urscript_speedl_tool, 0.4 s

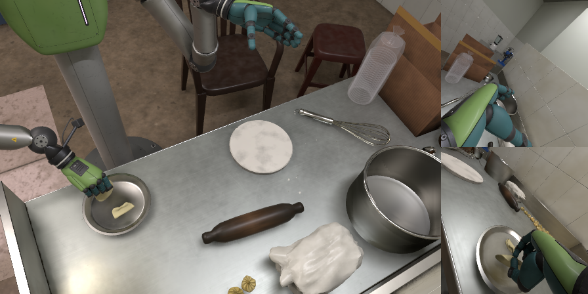R -305 925 446, 18 98 -10, 85 -20 -48, 0, tips 18 38 106, 19 52 107, 7 45 62, -10 43 56, -22 42 51. L 147 494 615, 35 16 -92, -93 -3 -36, 96, tips 15 12 123, 21 -106 124, 4 -106 125, -13 -107 122, -28 -104 102. Camera 978, 4 83 55, 100 -5 0

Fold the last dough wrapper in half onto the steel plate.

speedl(in_tool([-0.004, 0.050, 0.037, 0.04, 0.01, 0.00]), a=5) # right
rq_move(255) # right
set_thumb([0.000, 0.000, 0.000]) # right
set_index([0.000, 0.000, 0.000]) # right
set_middle([0.000, 0.000, 0.000]) # right
set_ring([0.000, 0.000, 0.000]) # right
set_little([0.000, 0.000, 0.000]) # right
speedl(in_tool([0.000, 0.000, 0.000, 0.00, 0.00, 0.00]), a=5) # left
rq_move(0) # left
set_thumb([0.000, 0.000, 0.000]) # left
set_index([0.000, 0.000, 0.000]) # left
set_middle([0.000, 0.000, 0.000]) # left
set_ring([0.000, 0.000, 0.000]) # left
set_little([0.000, 0.000, 0.000]) # left
